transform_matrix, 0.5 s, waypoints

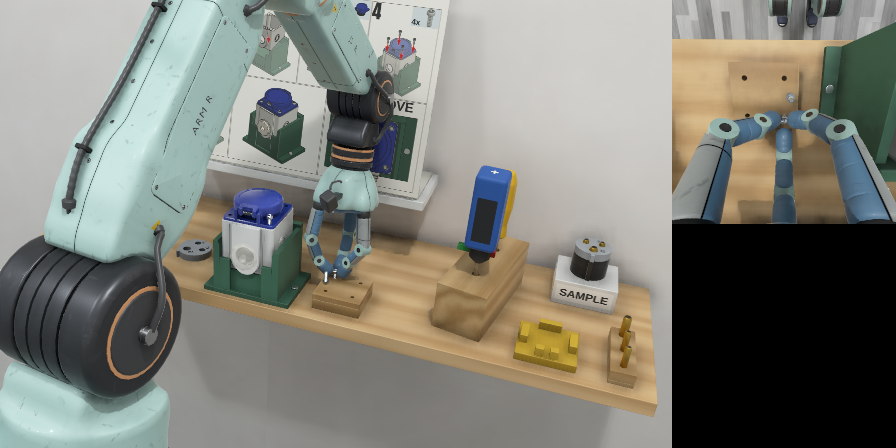R 420 -84 39, -22 0 -98, 48 87 -11, 9, tips 0 -13 146, 11 7 146, -11 6 146. Base. Camera -482 -350 591, 85 26 -46, 32 -95 6
matrix: -0.846 0.485 -0.222 0.420 0.497 0.868 0.000 -0.084 0.192 -0.110 -0.975 0.039; gripper: 0.009; thumb: 0.000 -0.013 0.146; index: 0.011 0.007 0.146; middle: -0.011 0.006 0.146
base: 0.000 0.000 0.000

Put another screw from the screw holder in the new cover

matrix: -0.848 0.481 -0.222 0.419 0.493 0.870 0.000 -0.083 0.193 -0.110 -0.975 0.056; gripper: 0.006; thumb: 0.000 -0.012 0.146; index: 0.009 0.005 0.145; middle: -0.010 0.006 0.146
